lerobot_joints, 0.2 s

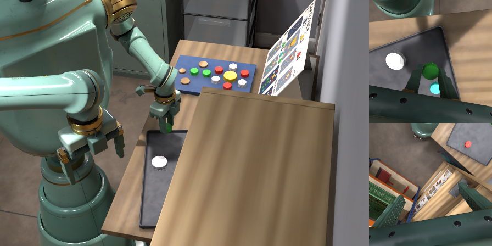R joints 123 20 -108 82 -95 106 -157, 482 -93 478, 0 0 -100, 0 100 0, 110. L joints -39 20 7 137 59 -116 69, 150 312 89, 0 -1 -100, -36 93 -1, 32. Torso joints 457. Base. Camera 1225 -389 1348, -58 42 -70, 61 79 -3
{"right_j1.pos": 122.8, "right_j2.pos": 19.8, "right_j3.pos": -107.9, "right_j4.pos": 81.8, "right_j5.pos": -94.8, "right_j6.pos": 106.4, "right_j7.pos": -156.8, "right_grip.pos": 100, "left_j1.pos": -39.5, "left_j2.pos": 20.2, "left_j3.pos": 7.4, "left_j4.pos": 136.9, "left_j5.pos": 59.1, "left_j6.pos": -115.6, "left_j7.pos": 69.1, "left_grip.pos": 29, "t1.pos": 457.3, "forward.pos": 0.0, "left.pos": 0.0, "turn_left.pos": 0.0}

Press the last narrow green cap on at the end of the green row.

{"right_j1.pos": 122.8, "right_j2.pos": 19.8, "right_j3.pos": -107.9, "right_j4.pos": 81.8, "right_j5.pos": -94.8, "right_j6.pos": 106.4, "right_j7.pos": -156.8, "right_grip.pos": 100, "left_j1.pos": -49.8, "left_j2.pos": 22.4, "left_j3.pos": 15.7, "left_j4.pos": 136.9, "left_j5.pos": 59.2, "left_j6.pos": -104.2, "left_j7.pos": 59.7, "left_grip.pos": 20, "t1.pos": 457.3, "forward.pos": 0.0, "left.pos": 0.0, "turn_left.pos": 0.0}
